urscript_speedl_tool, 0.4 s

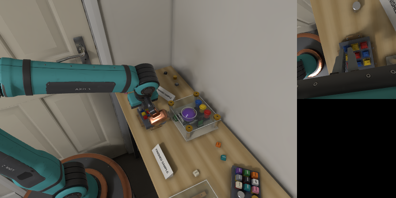R -69 583 539, -13 94 32, 92 0 39, 7. Camera 632, -5 70 71, 100 7 0

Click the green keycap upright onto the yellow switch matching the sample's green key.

speedl(in_tool([0.151, -0.040, 0.026, 0.14, -0.25, -0.48]), a=5)
rq_move(116)
